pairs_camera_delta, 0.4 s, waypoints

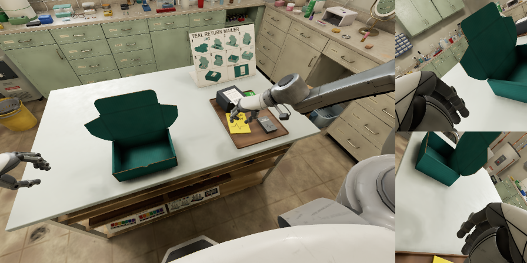R 194 -47 728, 0 48 87, -97 -19 11, 33, tips 16 34 134, 26 94 135, 7 72 135, -11 43 71. L -488 132 521, 13 42 90, -18 90 -40, 26, tips 15 -29 135, 25 -72 135, 6 -71 135, -12 -72 131. Base. Head -19 51. Camera 1452, 0 -63 -78

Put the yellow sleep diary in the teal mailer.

R: position x=+0 y=+0 z=+0 grip=-11 thumb thumb_x=+0 thumb_y=+3 thumb_z=+0 index index_x=+0 index_y=-8 index_z=+0 middle middle_x=+0 middle_y=-8 middle_z=+0 ring ring_x=+0 ring_y=+0 ring_z=+0 | L: position x=+0 y=+0 z=+0 thumb thumb_x=+0 thumb_y=+0 thumb_z=+0 index index_x=+0 index_y=+0 index_z=+0 middle middle_x=+0 middle_y=+0 middle_z=+0 | base forward=+0 left=+0 turn_left=+0.0
